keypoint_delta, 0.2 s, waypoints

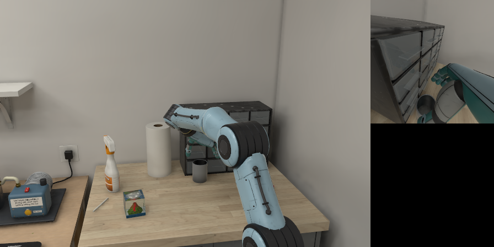R 70 533 1311, -5 91 41, 98 -4 21, 98, tips 18 -2 148, 25 114 149, 5 114 149, -15 115 145, -33 113 127. Camera 671, 0 30 96, 100 0 0

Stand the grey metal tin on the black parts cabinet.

R495519508495500499504500501t500500500i500501500m500500500r500500500l500502500
